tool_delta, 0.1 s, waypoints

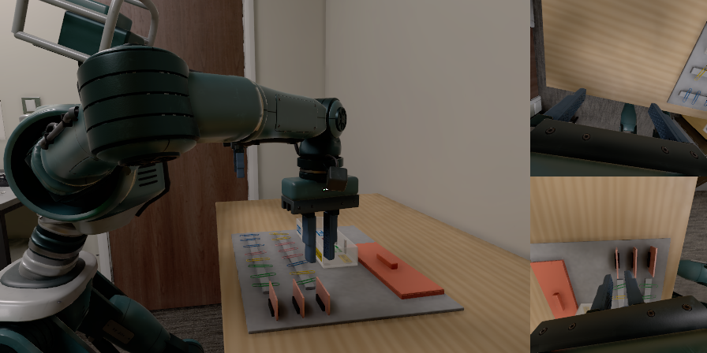R 82 212 535, 0 100 0, -94 0 -33, 22. L -84 159 1081, 0 100 0, 15 0 -99, 110. Base. Camera 305, 0 16 99, 100 2 0

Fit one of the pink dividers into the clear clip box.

R507492518501500521500 L500498500500500500500 B500500500
